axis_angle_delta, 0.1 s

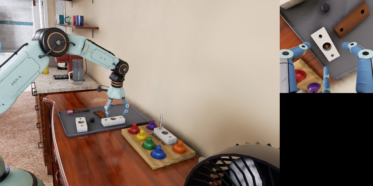R -121 -611 1039, 13 -7 -99, -7 -100 7, 89, tips 0 -53 147, 45 26 147, -45 26 146. Base. Camera -712 266 1480, 43 -85 -30, -88 -47 6

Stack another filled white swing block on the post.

position: 0.0 0.0 -0.9; rotation: -0.41 -0.22 -0.89 0.2; gripper: 8.9; thumb: 0.0 0.0 0.0; index: 0.0 0.0 0.0; middle: 0.0 0.0 0.0
base: 0.0 0.0 0.0
